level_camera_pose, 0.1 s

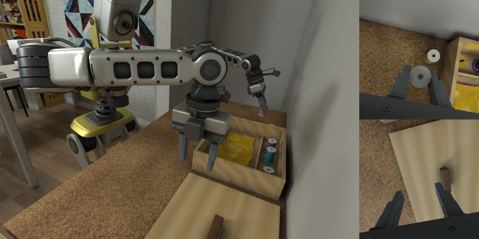R 52 274 351, 0 100 0, 89 0 -45, 55. L 400 322 809, 41 89 -21, -45 0 -89, 30. Base. Camera 1241, 2 44 90, 100 -5 0
R513568338500600500589500455055 L600581452541589479455500411030 B500500500

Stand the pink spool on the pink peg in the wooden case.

L599578449541589479455500411024
